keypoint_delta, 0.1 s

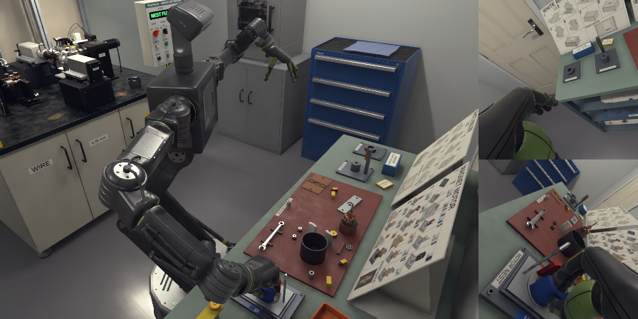R 48 709 531, 25 97 7, 53 -20 83, 8, tips 13 35 124, 23 57 126, 5 58 125, -10 43 56, -22 42 51. L 165 469 1375, 0 100 0, -99 0 15, 96, tips 15 12 123, 21 -106 124, 4 -106 125, -13 -107 122, -28 -104 102. Base. Camera 775, -1 53 85, 100 1 0

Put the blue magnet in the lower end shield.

R500501500492503488507498512t501493500i500510499m500507500r500498503l501498503 L500500500501500499501500499t500500500 B500500500
